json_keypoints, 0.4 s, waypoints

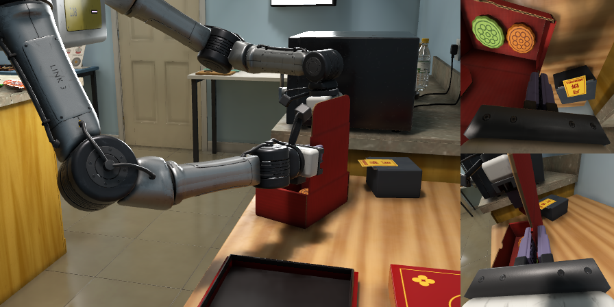R 560 10 161, 55 83 -8, 84 -55 1, 7. L 605 173 158, 9 -6 -99, 53 85 0, 2. Base. Camera 454 -1043 453, -7 96 -27, 100 7 0
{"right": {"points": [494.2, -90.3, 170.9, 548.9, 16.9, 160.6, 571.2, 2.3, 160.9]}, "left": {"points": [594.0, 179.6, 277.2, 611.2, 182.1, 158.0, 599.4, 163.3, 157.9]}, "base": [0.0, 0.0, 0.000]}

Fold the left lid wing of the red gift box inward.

{"right": {"points": [473.8, -75.6, 167.5, 533.5, 28.4, 154.2, 552.9, 15.3, 160.4]}, "left": {"points": [551.8, 204.8, 252.5, 593.5, 190.7, 140.4, 583.4, 173.0, 140.7]}, "base": [0.1, 0.1, 0.000]}
